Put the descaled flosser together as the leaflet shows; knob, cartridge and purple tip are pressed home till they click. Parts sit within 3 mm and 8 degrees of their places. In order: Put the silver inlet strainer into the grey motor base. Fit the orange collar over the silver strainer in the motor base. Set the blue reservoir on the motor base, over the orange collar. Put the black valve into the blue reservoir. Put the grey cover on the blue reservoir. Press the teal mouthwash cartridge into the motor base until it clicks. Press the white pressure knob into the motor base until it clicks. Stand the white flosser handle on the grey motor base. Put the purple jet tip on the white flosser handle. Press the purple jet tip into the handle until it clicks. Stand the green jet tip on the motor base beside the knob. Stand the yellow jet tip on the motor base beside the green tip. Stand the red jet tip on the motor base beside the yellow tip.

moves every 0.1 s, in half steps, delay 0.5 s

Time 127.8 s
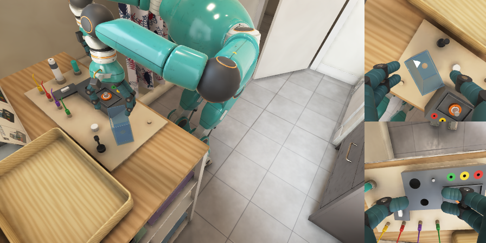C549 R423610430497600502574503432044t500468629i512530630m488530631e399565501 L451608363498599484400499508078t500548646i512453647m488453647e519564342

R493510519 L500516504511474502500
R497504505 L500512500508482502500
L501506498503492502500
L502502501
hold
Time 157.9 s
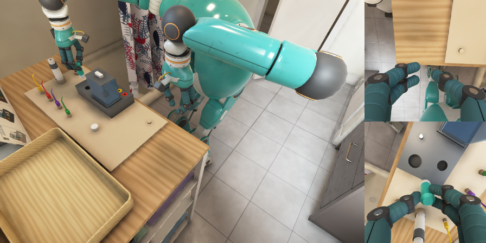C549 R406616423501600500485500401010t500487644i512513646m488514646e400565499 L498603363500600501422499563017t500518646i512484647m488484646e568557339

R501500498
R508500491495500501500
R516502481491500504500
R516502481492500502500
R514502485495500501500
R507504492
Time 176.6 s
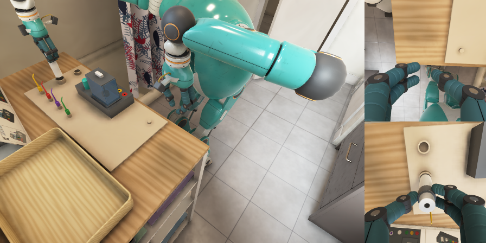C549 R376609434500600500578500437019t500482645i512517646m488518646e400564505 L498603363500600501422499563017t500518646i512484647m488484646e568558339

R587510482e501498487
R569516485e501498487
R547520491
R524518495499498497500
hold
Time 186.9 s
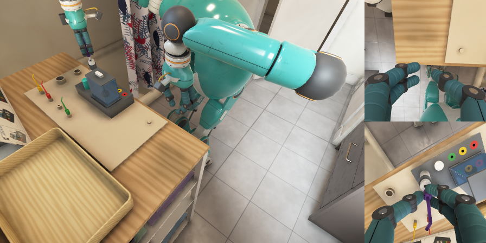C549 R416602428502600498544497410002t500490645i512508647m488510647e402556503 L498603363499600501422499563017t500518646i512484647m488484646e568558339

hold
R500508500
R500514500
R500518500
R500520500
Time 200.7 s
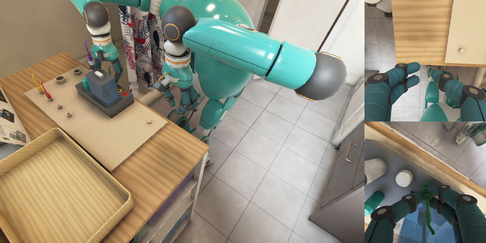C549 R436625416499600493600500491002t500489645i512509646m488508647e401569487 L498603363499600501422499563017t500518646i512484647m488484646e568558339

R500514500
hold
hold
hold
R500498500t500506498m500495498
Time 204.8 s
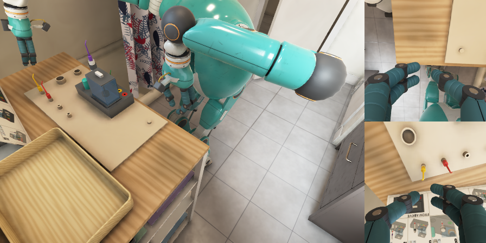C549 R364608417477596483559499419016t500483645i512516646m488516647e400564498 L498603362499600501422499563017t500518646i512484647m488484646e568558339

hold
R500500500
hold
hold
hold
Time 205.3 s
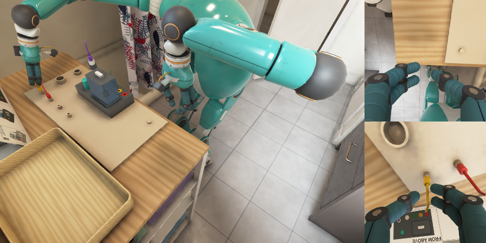C549 R362629416474595484550500414016t500483645i512516646m488516647e398572498 L498603363499600501422499563017t500518646i512484647m488484646e568558339

R500516500
R500530500
R502534501
R502528501501500498500
R500516500
R500506500
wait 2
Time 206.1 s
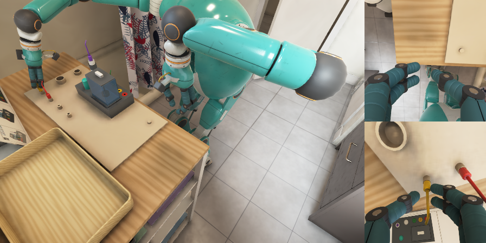C549 R362633416474595484550499414016t500483645i512516646m488516647e398575498 L498603363499600501422499563017t500518646i512484647m488484646e568558339

Rt500504500i500496500m500496500
Rm500495500
Rt500504500i500495500m500495500
Rt500504500i500495500m500495500
Rt500504500i500495500m500495500
Rt500499500i500495500m500495500
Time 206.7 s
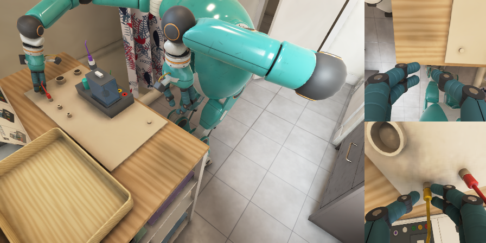C549 R362636416474595484550499414016t500483645i512516646m488516647e398576498 L498603363499600501422499563017t500518646i512484647m488484646e568558339

Rt500502499i500498499m500498499
Rt500506498i500496498m500497498
R499496502t500508497
R499476502t500508497i500495498m500496498
R500450500m500495498
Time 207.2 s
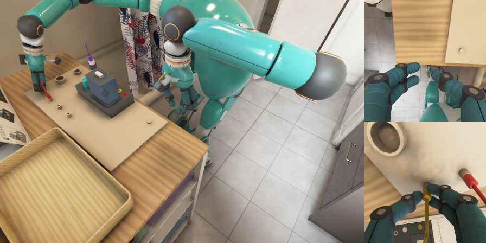C549 R362636416474595484551499414005t500488646i512510647m488510647e398576498 L498603363499600501422499563017t500518646i512484647m488484646e568558339

R505426499t500506498
R515412498500498500500t500505498e507456500
R538412499
R560424496
R577434495
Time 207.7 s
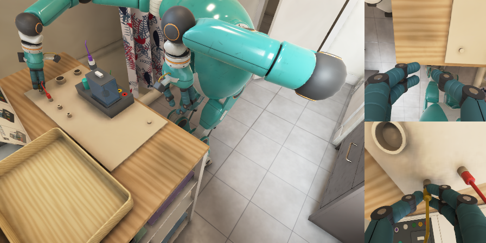C549 R362631416474595484551499414003t500490645i512510647m488509646e398574498 L498603363500600501422499563017t500518646i512484647m488484646e568558339

R586444495500498500500
R592452494
R595460493
R597464493500498500500e512468488
R599470494
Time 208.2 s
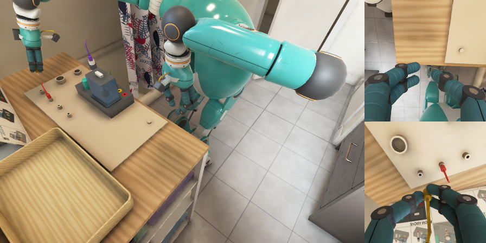C549 R372611416474595484551500414003t500489645i512510647m488509646e400565499 L498603363500600501422499563017t500518646i512484647m488484646e568558339

R599476494
R602482493501498498500
R603484491
R605490492e518476462
R604500494500498500500e519478460
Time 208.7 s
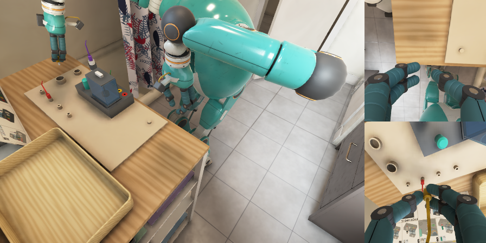C549 R401598414474595483553500415003t500489645i512510647m488509646e403556497 L498603362499600501422499563017t500518646i512484647m488484646e568557339

R602510493e520482454
R595530493499498497500e520492451
R580552494
R550574497
R520586498
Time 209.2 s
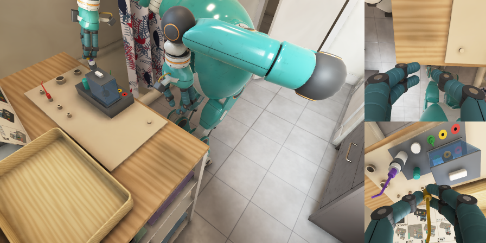C549 R429596413474595484554500416003t500489645i512510647m488509646e407550487 L498603363500600501422499563017t500518646i512484647m488484646e568558339

R504578500500498500500
R500556500
R500528500
hold
R500500500i500494497
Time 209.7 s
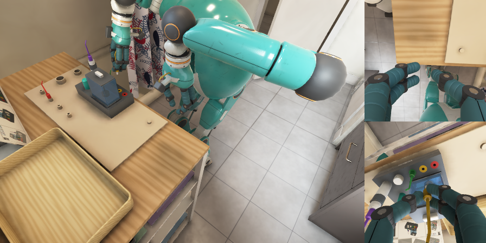C549 R446609412475595483554500416003t500489645i512510647m488509646e410551477 L498603362499600501422499563017t500518646i512484647m488484646e568558339

hold
R498502499
R490512501503500495500
R482522503503500490500
R480526502504500489500e487516518
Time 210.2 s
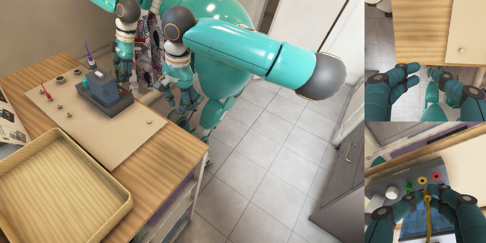C549 R446619412475595483555500417003t500489645i512510647m488509646e408557475 L498603363499600501422499563017t500518646i512484647m488484646e568558339

R485524502502500492500
R493518500502500497500
R500512500
R500512500
R500514500
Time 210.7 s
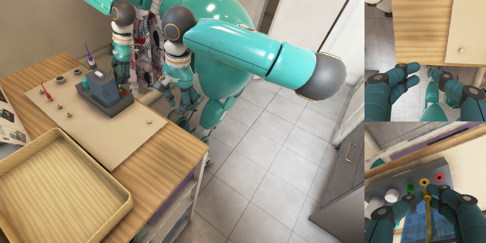C549 R444622412479597485555499417003t500489645i512509646m488509646e406560476 L498603362499600501422499563017t500518646i512484647m488484646e568558339

R500510500
hold
hold
hold
R500506500
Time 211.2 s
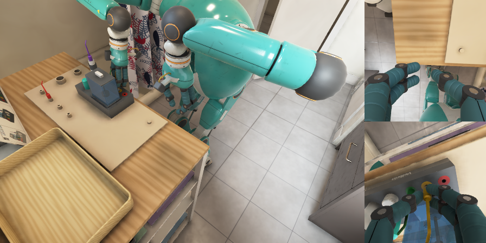C549 R443627412482597486555498417003t500489645i512509646m488509646e405563478 L498603363500600501422499563017t500518646i512484647m488484646e568558339

R500512500
R500510500
hold
hold
R500498500t500504499i500496499m500497499
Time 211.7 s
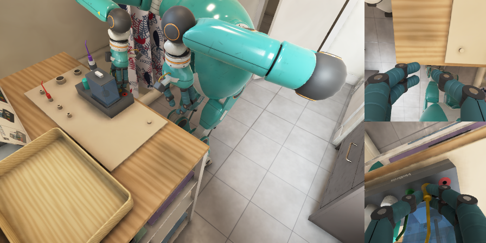C549 R443627412482597486555498417003t500489645i512509646m488509646e405563478 L498603363499600501422499563017t500518646i512484647m488484646e568558339

Rt500501500i500499500m500499500
Rt500499500i500501500m500501500
R501498498t500498500i500502500m500502500
Rt500497500i500503500m500504500
R502500497t500496500i500504500m500504500
R502496497
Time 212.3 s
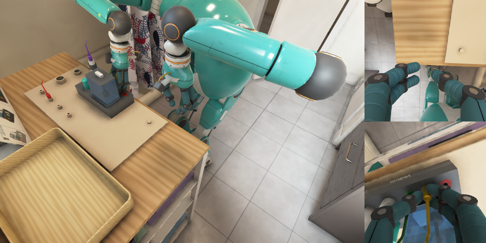C549 R443629412482597486555498417003t500489645i512510646m488509646e405564477 L498603363499600501422499563017t500518646i512484647m488484646e568558339

R504490500m500503500
R518486513i500502500
R532480524t500499500
R537462524
R533442519
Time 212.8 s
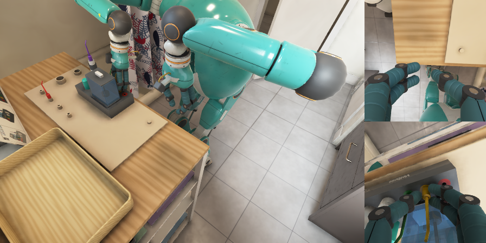C549 R443629412482597486555499417011t500485646i512513647m488513647e405564477 L498603363499600501422499563017t500518646i512484647m488484646e568558339

R513420510500502500500e512450514
R486408501
R450418494500504500500
R420438490501506498500
R403458487500506500500
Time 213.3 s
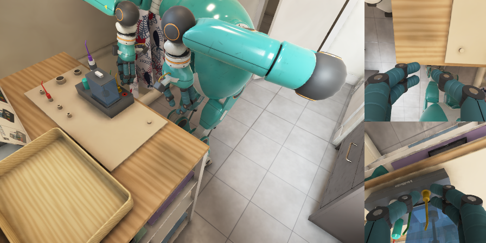C549 R450619416481597486555498417015t500483646i512516647m488516647e407558477 L498603363499600501422499563017t500518646i512484647m488484646e568558339

R399472486502504501500
R396482487502504501500
R394488486499506502500e491508523
R393496485499506502500e494508515
R394502486501506503500e494512506
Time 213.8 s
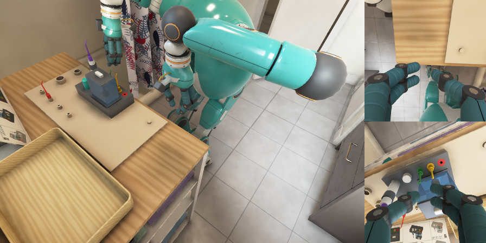C549 R435600415481597487552498414015t500483646i512516647m488516647e406552486 L498603363499600501422499563017t500518646i512484647m488484646e568558339

R394512486501506503500e494516499
R397516485499504502500
R399526486500504500500
R403538487501506503500
R415556487501506503500
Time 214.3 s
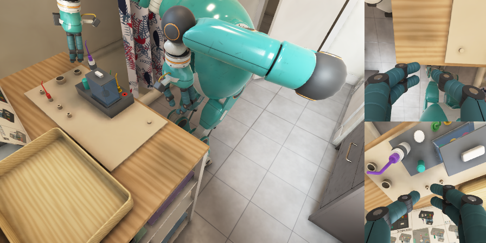C549 R407598411480597488547499412015t500483646i512516647m488516647e404555490 L498603363500600501422499563017t500518646i512484647m488484646e568558339

R432572490499504502500
R461588495499504502500e490538497
R485594498e491538504
R499580497e492532505
R503556499
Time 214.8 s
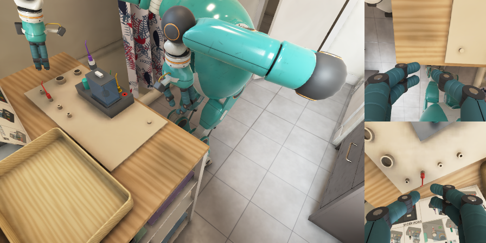C549 R380606407480597490543500410015t500483646i512516647m488516647e402562486 L498603362499600501422499563017t500518646i512484647m488484646e568558339

R502530501
R500508500
hold
hold
R500516500
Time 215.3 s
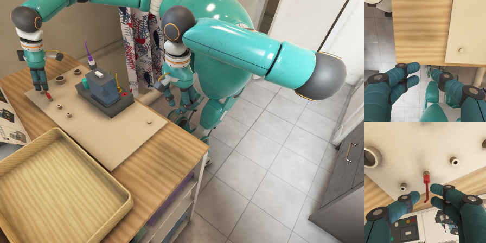C549 R375627406479597490542499409015t500483646i512516647m488516647e401570486 L498603363500600501422499563017t500518646i512484647m488484646e568558339

R500532500
R502536501
R500526500
R500516500
hold
hold
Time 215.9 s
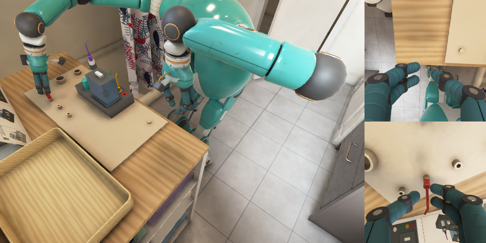C549 R375631406479597490541499409015t500483646i512516647m488516647e400574486 L498603363499600501422499563017t500518646i512484647m488484646e568558339

hold
Rt500505500i500495500m500495500
hold
Rt500505500i500495500m500495500
Rt500505500i500495500m500494500
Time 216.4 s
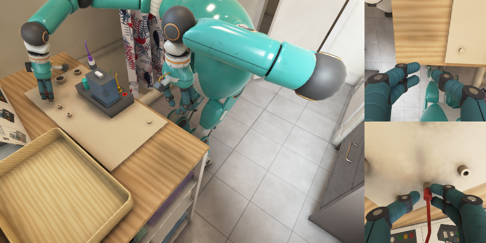C549 R375636406479597490541499409015t500483646i512516647m488516647e400576486 L498603363499600501422499563017t500518646i512484647m488484646e568558339

Rt500503500i500495500m500494500
Rt500502499i500499499m500498499
Rt500505497i500497498m500497498
Rt500508496i500496497m500496497
R500486500t500507497
R502460501i500495499m500494498
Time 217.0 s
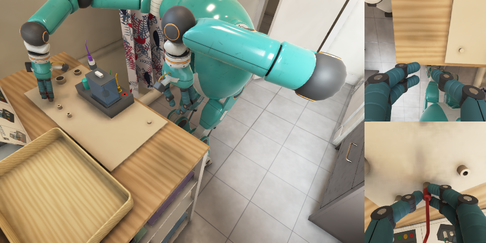C549 R375636406479597489542499409005t500488646i512510647m488510648e400576486 L498603363499600501422499563017t500518646i512484647m488484646e568558339

R513434501500498500500
R535420500
R557416499i500496498e508450502
R572420501
R583430501500498500500
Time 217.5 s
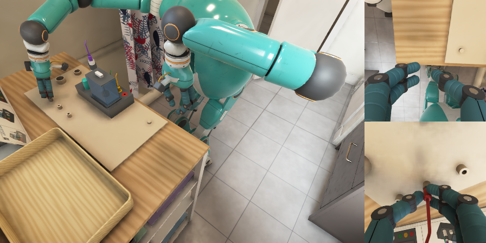C549 R375634406479597489541499409003t500490645i512510646m488510646e400575486 L498603362500600501422499563017t500518646i512484647m488484646e568558339

R591438500
R593444499
R596448499501498498500
R599454498e518464481
R600458499e522462474
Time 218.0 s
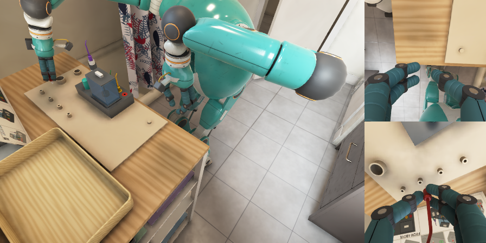C549 R388613406479597489543499410003t500490645i512509646m488509647e402564488 L498603362499600501422499563017t500518646i512484647m488484646e568558339

R603464498500498500500e524466472
R605470499
R606478498501498498500
R608488499501498498500
R598514500
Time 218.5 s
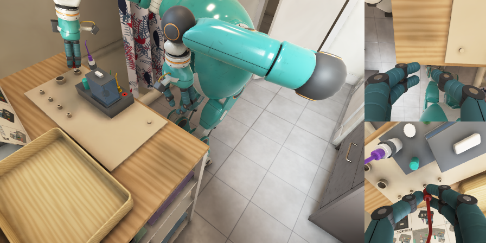C549 R417598406479597489544499410003t500490645i512509646m488509647e407553483 L498603363499600501422499563017t500518646i512484647m488484646e568558339

R579548500500498500500e517502464
R549578499e506518471
R522596499
R503594499
R497572501
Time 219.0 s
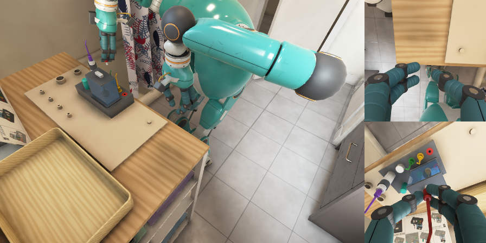C549 R443593406479597489546500411003t500490645i512509646m488509647e412547475 L498603363500600501422499563017t500518646i512484647m488484646e568558339

R500544500
R500520500
R500504500
hold
hold
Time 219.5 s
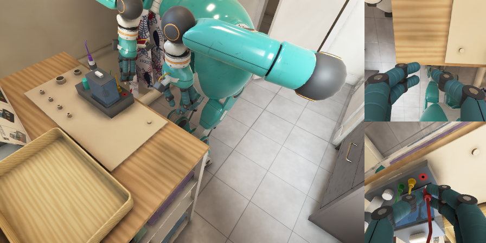C549 R452615406479597489546500411003t500490645i512509646m488509647e413554467 L498603362500600501422499563017t500518646i512484647m488484646e568558339

R490510501500500496500
R482522503500500493500
R479528504500502493500
R486526504499502495500
R493518500
R498512499
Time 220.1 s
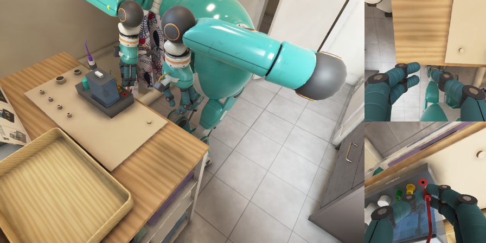C549 R452619406479597489546500411003t500490645i512509646m488509647e412557467 L498603363499600501422499563017t500518646i512484647m488484646e568558339

R500512500
R502514501
R502510501
hold
hold
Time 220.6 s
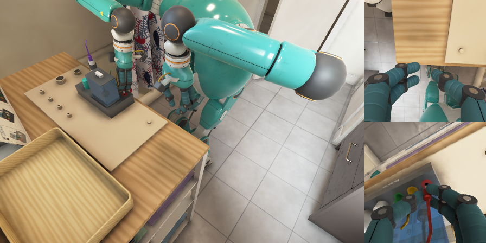C549 R449625407484598489545497411003t500490645i512509646m488509647e408562470 L498603363499600501422499563017t500518646i512484647m488484646e568558339

hold
R498506499
R498514499
hold
hold
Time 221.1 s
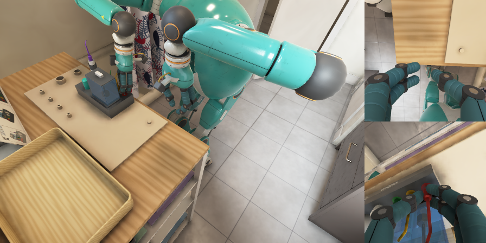C549 R449627407484598488545497411002t500490645i512510646m488509647e408563470 L498603362499600501422499563017t500518646i512484647m488484646e568558339

R500500500
hold
Rm500495498
R500498500t500503498i500498499m500498498
Rt500498500i500503500m500503500
Rt500494500i500506500m500506500
R501498498t500494500m500506500
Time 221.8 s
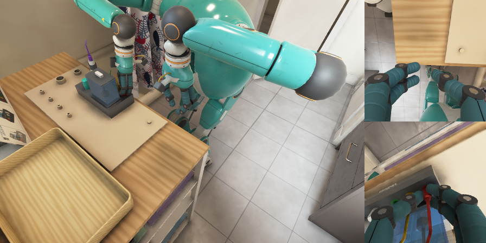C549 R449629407484598489545497411003t500490645i512510646m488509647e408565470 L498603363499600501422499563017t500518646i512484647m488484646e568558339

R502498497t500495501i500505501m500505500
Ri500502500m500502500
R501496498i500501500
R504490500
R520486509e505484499
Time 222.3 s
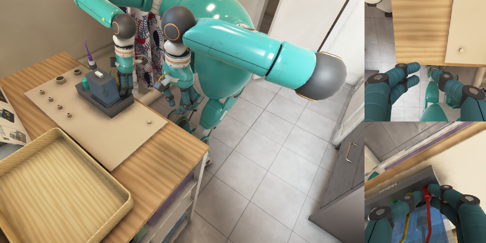C549 R449629407484598489545497411009t500486645i512513646m488513647e408565470 L498603363499600501422499563017t500518646i512484647m488484646e568558339

R537482520500498500500e509476496
R544468531499492502500
R544452540497486505500
R521430543497480510500
R493412543496476511500
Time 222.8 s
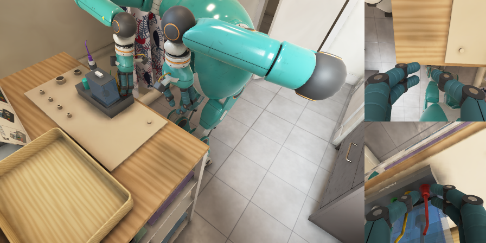C549 R451627407484598489545497411016t500483646i512516646m488516647e409563469 L498603362500600501422499563017t500518646i512484647m488484646e568558339

R478404541496472511500
R474406540496472511500
R472412539494474510500e495464576
R471420537494476510500
R474442531495480509500
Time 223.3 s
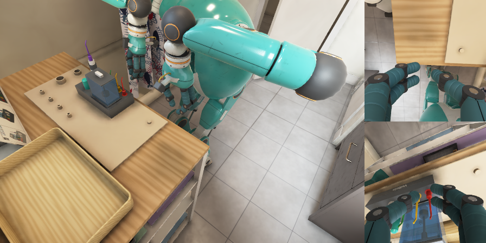C549 R458611417480596483558497419016t500483646i512516646m488516647e410552474 L498603362499600501422499563017t500518646i512484647m488484646e568558339

R480466523496486507500
R488486512498492503500
R496496502
hold
hold
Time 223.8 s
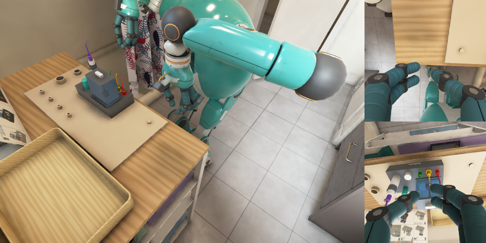C549 R450589427476593471576499435016t500483646i512516646m488516647e409544494 L498603363499600501422499563017t500518646i512484647m488484646e568558339

hold
hold
hold
hold
hold
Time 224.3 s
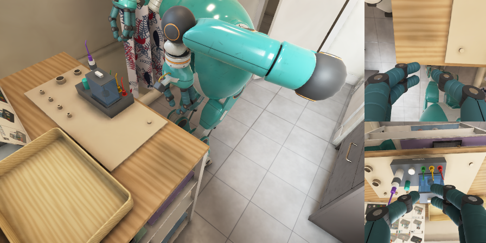C549 R449587429476592470578500438016t500483646i512516646m488516647e408544497 L498603362499600501422499563017t500518646i512484647m488484646e568558339

hold
hold
hold
hold
hold
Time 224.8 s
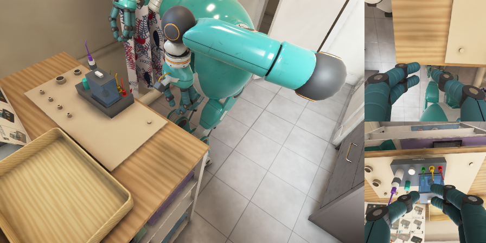C549 R449587429476592470578500438016t500483646i512516646m488516647e408544497 L498603363499600501422499563017t500518646i512484647m488484646e568558339

hold
hold
hold
hold
hold
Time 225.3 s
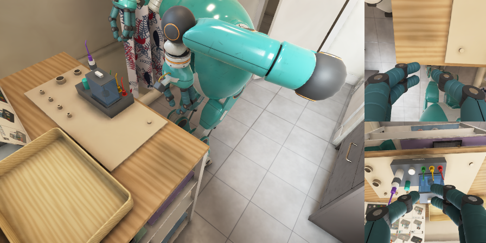C549 R449587429476592470578500438016t500483646i512516646m488516647e408544497 L498603363499600501422499563017t500518646i512484647m488484646e568558339

done
